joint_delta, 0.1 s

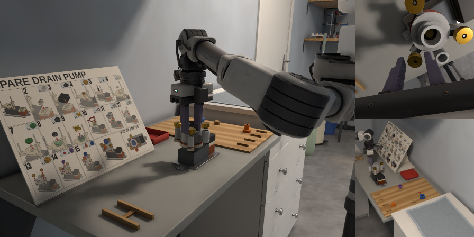R joints -73 95 70 126 75 103 160, 604 64 123, 1 0 -100, -57 -82 -1, 33. Torso joints 614. Base. Camera 419 858 363, 26 -93 -26, -96 -27 1

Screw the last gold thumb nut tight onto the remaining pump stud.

R500499500501501500500505 B500500500
